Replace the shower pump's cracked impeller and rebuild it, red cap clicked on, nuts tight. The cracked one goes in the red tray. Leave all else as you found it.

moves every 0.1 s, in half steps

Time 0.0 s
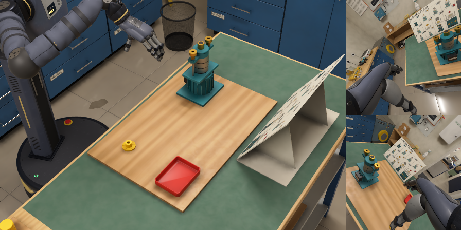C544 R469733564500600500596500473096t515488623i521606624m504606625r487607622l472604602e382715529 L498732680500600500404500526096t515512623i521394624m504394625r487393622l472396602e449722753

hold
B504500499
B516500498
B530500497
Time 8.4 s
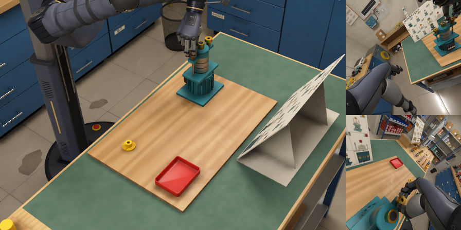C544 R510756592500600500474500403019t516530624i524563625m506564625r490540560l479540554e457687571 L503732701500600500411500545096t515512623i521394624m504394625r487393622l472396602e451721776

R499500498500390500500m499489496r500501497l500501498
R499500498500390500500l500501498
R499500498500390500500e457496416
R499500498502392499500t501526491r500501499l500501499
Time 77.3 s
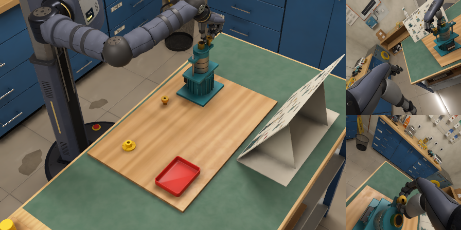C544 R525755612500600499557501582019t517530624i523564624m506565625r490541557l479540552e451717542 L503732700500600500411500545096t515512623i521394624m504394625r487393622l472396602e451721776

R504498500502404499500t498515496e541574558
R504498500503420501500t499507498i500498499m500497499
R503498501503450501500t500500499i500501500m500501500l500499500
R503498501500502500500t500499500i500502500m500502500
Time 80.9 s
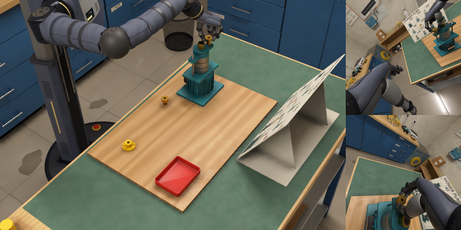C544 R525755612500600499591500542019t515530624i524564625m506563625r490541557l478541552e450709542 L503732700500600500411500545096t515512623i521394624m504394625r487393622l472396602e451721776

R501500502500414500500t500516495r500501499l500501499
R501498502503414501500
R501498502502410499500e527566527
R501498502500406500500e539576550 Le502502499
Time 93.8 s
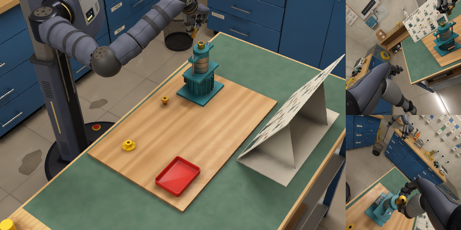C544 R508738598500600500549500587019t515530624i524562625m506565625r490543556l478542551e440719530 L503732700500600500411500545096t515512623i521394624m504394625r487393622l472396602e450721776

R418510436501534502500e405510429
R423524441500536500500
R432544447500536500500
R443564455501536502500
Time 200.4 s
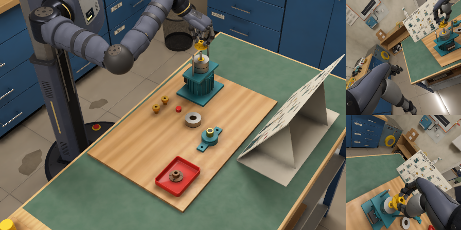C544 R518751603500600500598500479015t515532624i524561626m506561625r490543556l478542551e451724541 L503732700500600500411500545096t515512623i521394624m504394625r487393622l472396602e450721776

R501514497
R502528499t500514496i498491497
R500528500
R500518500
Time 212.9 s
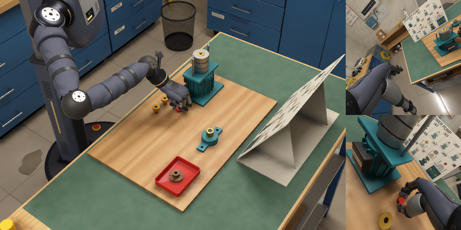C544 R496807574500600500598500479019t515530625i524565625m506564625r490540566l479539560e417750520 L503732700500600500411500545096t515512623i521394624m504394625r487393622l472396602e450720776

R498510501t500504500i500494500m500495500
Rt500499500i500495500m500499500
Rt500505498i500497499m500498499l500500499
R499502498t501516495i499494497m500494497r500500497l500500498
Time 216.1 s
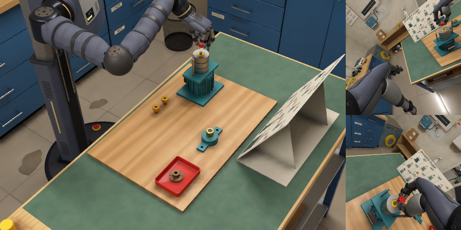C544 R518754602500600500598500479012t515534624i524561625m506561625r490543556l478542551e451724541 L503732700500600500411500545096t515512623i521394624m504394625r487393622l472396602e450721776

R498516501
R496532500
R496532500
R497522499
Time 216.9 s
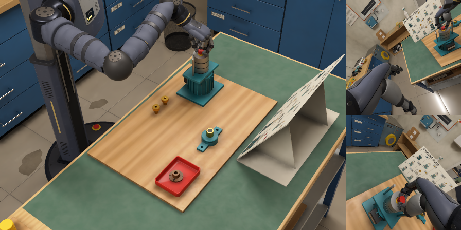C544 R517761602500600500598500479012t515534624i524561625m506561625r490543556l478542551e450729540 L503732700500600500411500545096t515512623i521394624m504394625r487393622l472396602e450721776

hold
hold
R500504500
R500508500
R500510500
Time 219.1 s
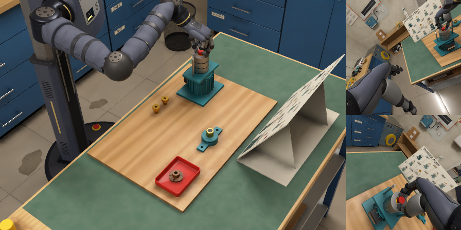C544 R517761602500600500598500479016t515531625i524562626m506562626r490543556l478542551e450729540 L503732700500600500411500545096t515512623i521394624m504394625r487393622l472396602e450721776

R499462498t500498499i500503499m500504499e503472501
R501452488t500498500i500502500m500502500r500499502l500499501
R502456465t500490500i500509500m500509500r500497503l500498504
R504470442t500482500i500517500m500516500r500498507l501497504
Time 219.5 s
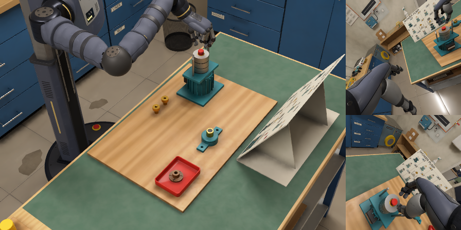C544 R518752599500600500598500479024t515528624i524567626m506567625r490542558l478541552e449724539 L503732701500600500411500545096t515512623i521394624m504394625r487393622l472396602e451721776

R506486416t500477500i500522500m500522500l501499505
R508500397500498500500r500500503
R510512392m500508500r500500502l500500503
R509526394r500500502e445514454
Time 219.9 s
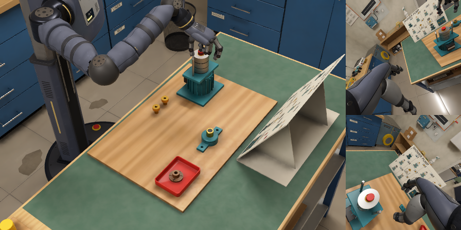C544 R519751578500600500598500480068t515506624i524588626m506588625r490541563l478539557e439725529 L503732700500600500411500545096t515512623i521394624m504394625r487393622l472396602e451721776

R508542402r500500502l500500502
R507558409500500500500r500500502
R507572418
R506580423
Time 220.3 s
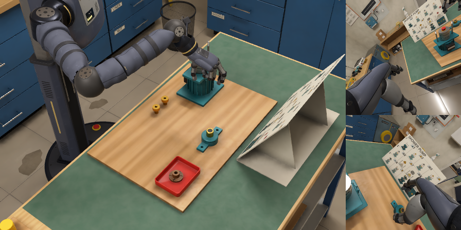C544 R521763558500600500598500480069t515505624i524589626m506589625r490541566l478539559e429731522 L503732700500600500411500545096t515512623i521394624m504394625r487393622l472396602e450721776

R505584426
R506584429e469524487
R506582432e476524492
R505578435500498500500e479526495
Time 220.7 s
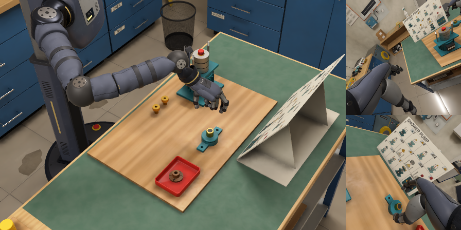C544 R523782542500600500598500480069t515505624i524589626m506589625r490541566l478539559e423737520 L503732700500600500411500545096t515512623i521394624m504394625r487393622l472396602e450721776

R502572452
R502560472
R502538490
R501516497
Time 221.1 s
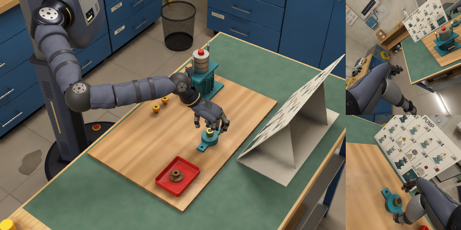C544 R523795535499600500598501481069t515505624i524589626m506589625r490541566l478539559e421742520 L503732700500600500411500545096t515512623i521394624m504394625r487393622l472396602e450721776

hold
R498500501
hold
hold
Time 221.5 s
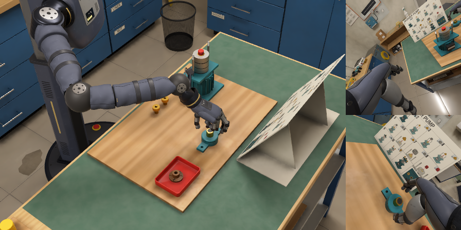C544 R523795535500600500598500481069t515505624i524589626m506589625r490541566l478539559e421742520 L503732700500600500411500545096t515512623i521394624m504394625r487393622l472396602e450721776

R500532500
R500560500t500506500i500497500m500496500
R500554500t500507500i500496500m500495500
R500532500i500496500m500495500
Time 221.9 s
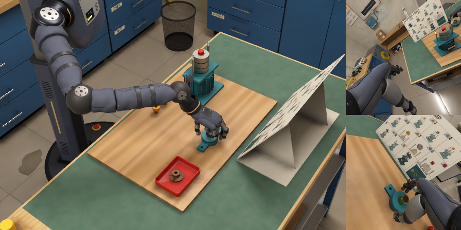C544 R523804535499600500598501481062t515509624i524586626m506586625r490541566l478539559e421746521 L503732700500600500411500545096t515512623i521394624m504394625r487393622l472396602e450721776

R498518501t500505500i500496500m500495500
R500510500t500499500i500495500m500495500
Ri500495500m500495500
Ri500495500m500500499
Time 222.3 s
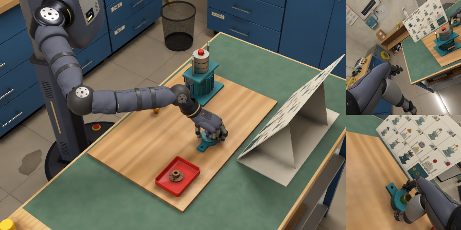C544 R523807535500600500598500481056t515510624i524581626m506581626r490541566l478539559e421747521 L503732700500600500411500545096t515512623i521394624m504394625r487393622l472396602e450721776

Rt500502501i500499500m500499500
Rt500511500i499497500m500496499r500500499l501500499
Rt501519498i499493499m500491499r500500497l501500497
R498496501t501523496i499489498m500489497
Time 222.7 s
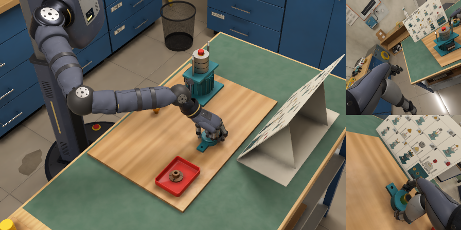C544 R523807535500600500598500481053t515512625i524580626m506580625r490541565l479539558e421747521 L503732700500600500411500545096t515512623i521394624m504394625r487393622l472396602e450721776

R500490500t501521497r500500497l501500497
R500470500t501522496i499487498m500487497r500500497
R500444500l500500498
R499416507r500500497l500500498e497466490
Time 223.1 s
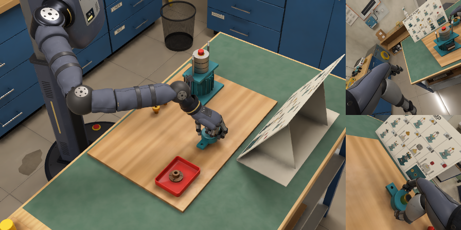C544 R523801535500600500598500481052t515512624i524579625m506579625r490540561l479540555e421745521 L503732700500600500411500545096t515512623i521394624m504394625r487393622l472396602e450721776

R498400521e502456490
R496398540i499489499m499489498r500501497l500501498
R495406556500502500500
R495410565
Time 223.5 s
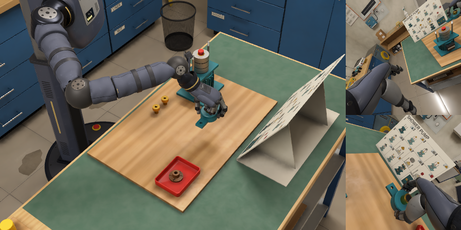C544 R522780543500600500598500480052t515512624i524579625m506579625r490541558l479540553e423737519 L503732700500600500411500545096t515512623i521394624m504394625r487393622l472396602e450721776

R494412568m500488497r500501498l500501499
R494410568
R494412568e535458516
R494416573
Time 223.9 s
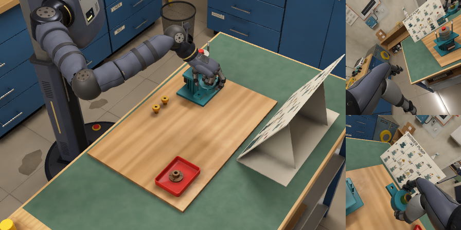C544 R521761558500600500598500480052t515512624i524579626m506579625r490542556l478541552e429730522 L503732700500600500411500545096t515512623i521394624m504394625r487393622l472396602e450721776

R494424580
R494440589
R492456598
R491472606
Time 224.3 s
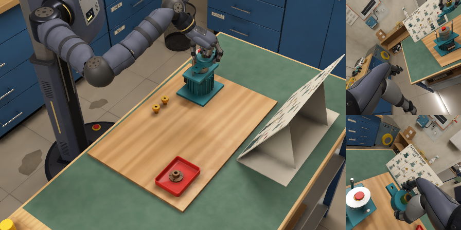C544 R520748577500600500598500480052t515512624i524579626m506579625r490542556l478541551e439724529 L503732700500600500411500545096t515512623i521394624m504394625r487393622l472396602e450721776

R491486606e552482550
R493494596500502500500e548484550
R495500581e542492546
R495518556e526506529 Le498502501
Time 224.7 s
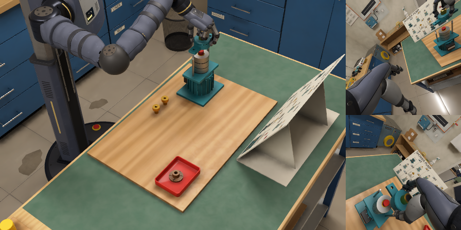C544 R518747598500600500598500479052t515512624i524579626m506579625r490542556l478541551e449721539 L503732700500600500411500545096t515512623i521394624m504394625r487393622l472396602e450720776

R496534531e512512514
R497528513e505514504
R499512503
hold
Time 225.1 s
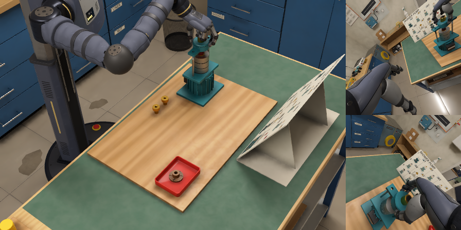C544 R518752602500600500598500479051t516513624i524578626m506580625r490542556l478541551e451723541 L503732700500600500411500545096t515512623i521394624m504394625r487393622l472396602e450720776

hold
hold
hold
R501502502500502500500
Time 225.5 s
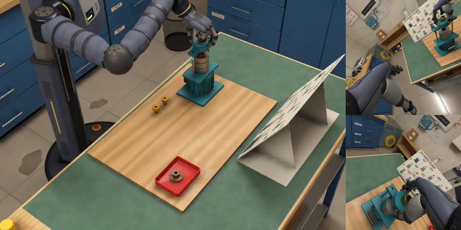C544 R518752602500600500598500479051t516513624i524578626m506580625r490542556l478541551e451723541 L503732700500600500411500545096t515512623i521394624m504394625r487393622l472396602e450720776

R502506504500506500500
R500510504
R499512503t500522496r499501499l500501499
hold
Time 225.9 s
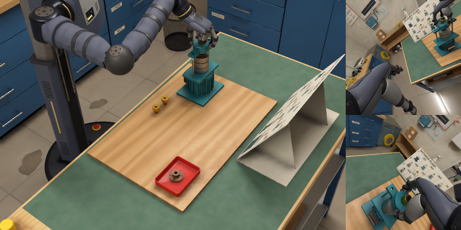C544 R518755603500600500597500477051t516513624i524578626m506580625r490543556l478542551e451725542 L503732700500600500411500545096t515512623i521394624m504394625r487393622l472396602e450720776

hold
hold
R500512500
R500526500
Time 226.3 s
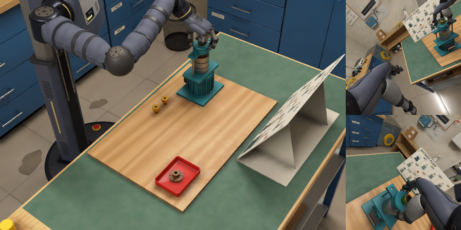C544 R518757603500600500597500477051t515513624i524578626m506580625r490543555l478542551e451725542 L503732700500600500411500545096t515512623i521394624m504394625r487393622l472396602e450720776

R500526500
R497516499
R497506499
R498500501
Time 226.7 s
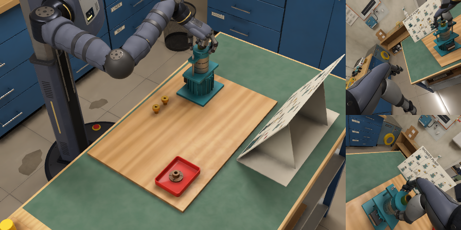C544 R518760603500600500597500477051t515513624i524578626m506580625r490543555l478542551e451728541 L503732700500600500411500545096t515512623i521394624m504394625r487393622l472396602e450720776

hold
hold
R500500500t500517498i499493499m501490498
R500498500t500506500i500498500m500497500
R500492500t500499500i500501500m500501500
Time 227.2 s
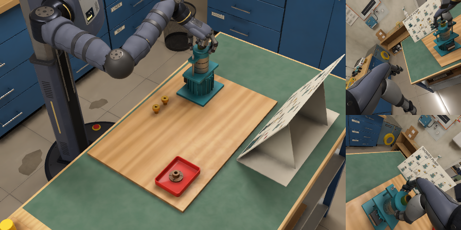C544 R518760603500600500597500477052t515512624i524578626m506580626r490543555l478542551e451728542 L503732700500600500411500545096t515512623i521394624m504394625r487393622l472396602e450720776

R500482500t500498500i500502500m500502500
R500462500500498500500t500497500i500504500m500503500
R496446497500494500500t500497500i500505500m500504500
R487438493500490500500t500494500i500509500m500507500r500498504l501498503
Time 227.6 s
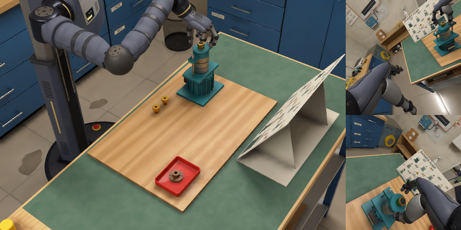C544 R518751603500600500598500480060t515508624i524583626m506584626r490543556l478542551e451724542 L503732700500600500411500545096t515512623i521394624m504394625r487393622l472396602e450720776

R476440483500490500500t500506500i499495500m500495500r500497511l501497509e483466480
R456462466501490502500t500513500i499489500m500488500
R436486454501488502500r500500506
R422500444500488500500t500510500i500494500
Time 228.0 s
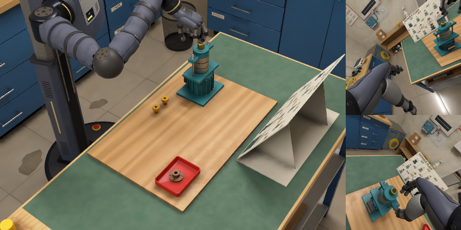C544 R507744595500600500599500488041t515519624i523574626m506574626r490540566l479539559e444721533 L503732701500600500411500545096t515512623i521394624m504394625r487393622l472396602e450721776

R414508438500488500500t500503500i500495500m500495500
R415528440499486503500t500503500
R421548446499486503500i500497499m500497499
R434570455501486502500t500510498i500495498m500495498r500500498l500500498e403530451
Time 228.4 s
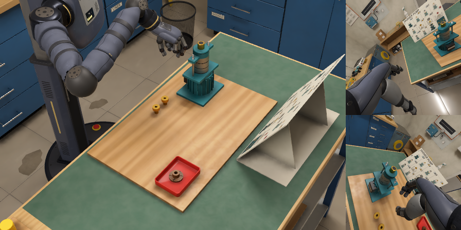C544 R489752583500600500600500498032t515523624i523569625m506570625r490540566l479539559e425726519 L503732700500600500411500545096t515512623i521394624m504394625r487393622l472396602e450721776

R448586464500486500500t500501500i500501500m501500500r501500500l501500500
R458596470500486500500i500502501m500501501l500500501
R462600474501488502500r500500501l500500501
R466602477501488502500m500501500
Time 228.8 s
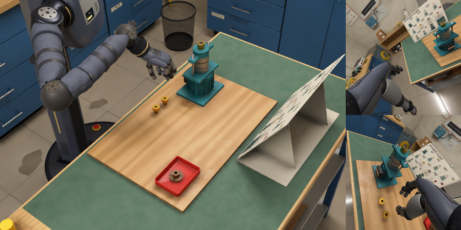C544 R480773576500600500600500508032t515524624i524570626m506570626r490540566l479539560e406734513 L503732700500600500411500545096t515512623i521394624m504394625r487393622l472396602e450720776

R466600477500488500500
R473588482500490500500
R483572489500494500500
R493544495
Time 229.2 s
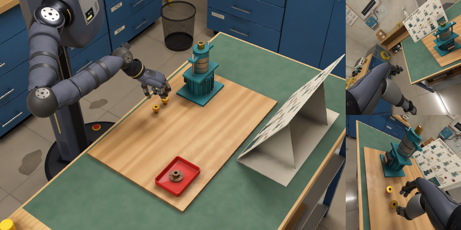C544 R475791573500600500599500514032t515523625i524570626m506570625r490540566l478539560e395739511 L503732700500600500411500545096t515512623i521394624m504394625r487393622l472396602e450720776

R499518498
hold
R500502500
R500500500
hold
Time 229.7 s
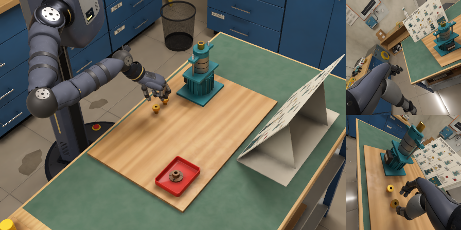C544 R475792573500600500599500514032t515523625i524570626m506570625r490540566l478539560e394740511 L503732700500600500411500545096t515512623i521394624m504394625r487393622l472396602e450720776

R500504500
R500530500
R499556498
R497552499e499514503
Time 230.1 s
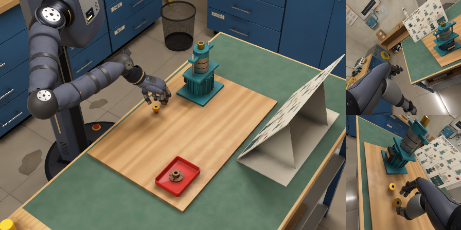C544 R475799573500600500599500514032t515523625i524570626m506570625r490540566l478539560e394742512 L503732700500600500411500545096t515512623i521394624m504394625r487393622l472396602e450720776

R499532498t500505500i500495500m500496500e501506502
R500516500t500506500i500494500m500495500e500504500
R500510500i500494500m500495500e500502500
Rt500505500i500494500m500495500
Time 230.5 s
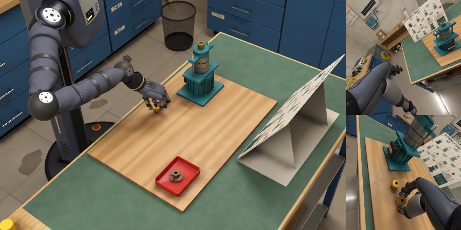C544 R475804573500600500599500514023t515528625i524565626m506566625r490540566l478539560e394743512 L503732700500600500411500545096t515512623i521394624m504394625r487393622l472396602e450721776

R500500500t500500499i500494500m500499500
Rt500501499i500497499
Rt500509498i499497499m500497499r500500499
Rt501515497i499495498m500494498r500500497l501500497
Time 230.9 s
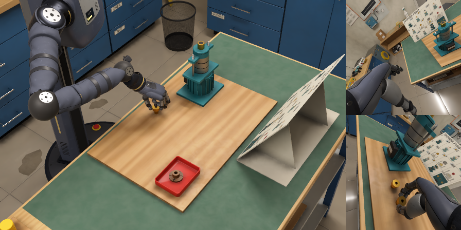C544 R475804573500600500599500514021t515527624i524562626m506565625r490540566l478539560e394743512 L503732700500600500411500545096t515512623i521394624m504394625r487393622l472396602e450721776

R500496500t501513497i499495498m500495498
R500490500t501513497i499494498m499494498r500500497
R500472500500498500500r500500497l501500498
R501450502500496500500m500493497l500500498
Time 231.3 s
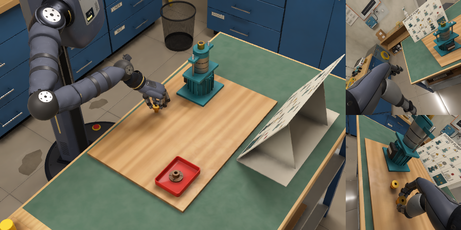C544 R475801573500600500599500515019t515529624i524562625m506565625r490540562l479539556e394742512 L503732700500600500411500545096t515512623i521394624m504394625r487393622l472396602e450721776

R504424503500492500500t501513496i499493498r500500497l500500498
R507404505500490500500t501514496r500500497l500500498
R517398511500490500500t501516495i499492497m499492497l500501498
R525398519500490500500t501517495m499491497r500501498l500501498
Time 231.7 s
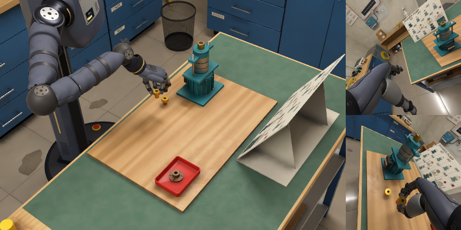C544 R477782574500600500598500521019t515530624i524562625m506565625r490540559l479540553e396736511 L503732700500600500411500545096t515512623i521394624m504394625r487393622l472396602e450721776

R531398520500490500500l500501498
R532398522500488500500r500501498e556466509
R532398522500488500500r499501499l500501499e557460511
R532400522500490500500
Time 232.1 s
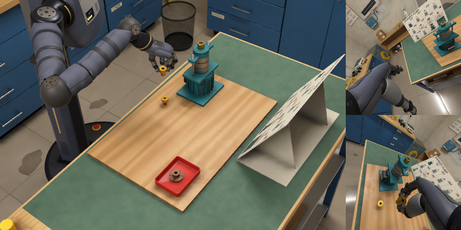C544 R484759579500600500596500529018t515530624i524561625m506565625r490541557l478541552e408729513 L503732700500600500411500545096t515512623i521394624m504394625r487393622l472396602e450720776

R537406528501490502500r500502499l500501499
R548414536500490500500
R562432547500488500500
R572454557500488500500
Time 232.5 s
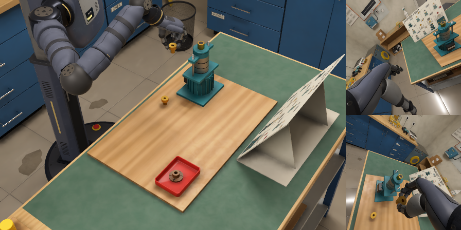C544 R494741586500600500593500537018t515530624i524561625m506565625r490543556l478542551e424722519 L503732700500600500411500545096t515512623i521394624m504394625r487393622l472396602e450720776

R580476565500488500500
R582492568500490500500e580484560
R582498568499490498500
R581498566501490497500
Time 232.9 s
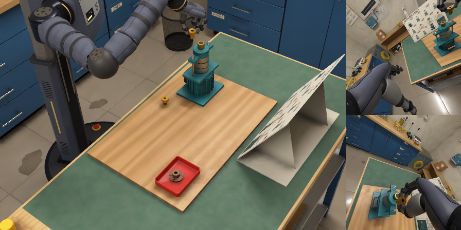C544 R512738601499600500589501545018t515530624i524561625m506565625r490543556l478542551e443718533 L503732700500600500411500545096t515512623i521394624m504394625r487393622l472396602e450721776

R570502558501492497500
R558512547501494497500
R538530530501496497500
R518544513
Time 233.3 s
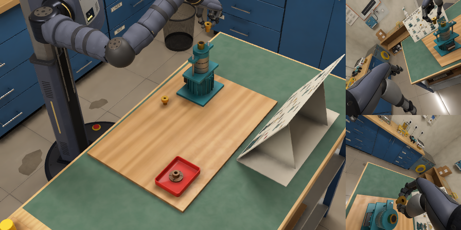C544 R524740612499600500587501550018t515530624i524561625m506565625r490543556l478542551e453719544 L503732701500600500411500545096t515512623i521394624m504394625r487393622l472396602e450721776

R506536504
R502518499
hold
hold
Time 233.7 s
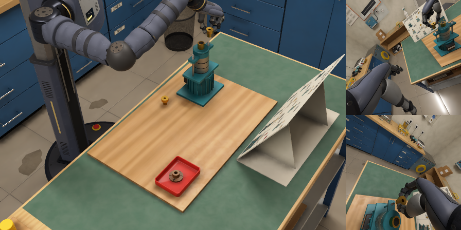C544 R525746612500600500587500550018t515530624i524561625m506565625r490543556l478542551e453722544 L503732700500600500411500545096t515512623i521394624m504394625r487393622l472396602e450721776

R498500501
hold
R499502498
R498514501
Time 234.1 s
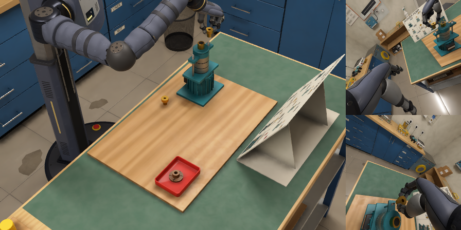C544 R525746612500600500587500550018t515530624i524561625m506565625r490543556l478542551e453722544 L503732700500600500411500545096t515512623i521394624m504394625r487393622l472396602e450721776

R497528504
R497526504
R498518501
R499514498
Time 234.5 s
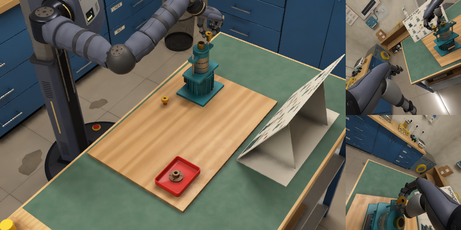C544 R525751613500600500587500550018t515530624i524561625m506565625r490543556l478542551e452725543 L503732700500600500411500545096t515512623i521394624m504394625r487393622l472396602e450721776

R499512498
R500508500
hold
hold
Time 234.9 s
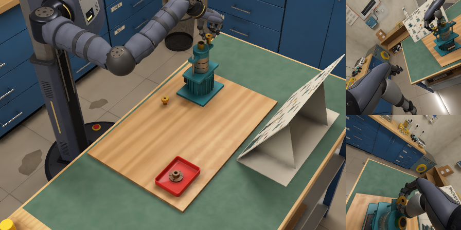C544 R525753613500600500587500550018t515530624i524561625m506565625r490543556l478542551e452726543 L503732700500600500411500545096t515512623i521394624m504394625r487393622l472396602e450721776

hold
R498506501e499494498
R500512500
R501508497
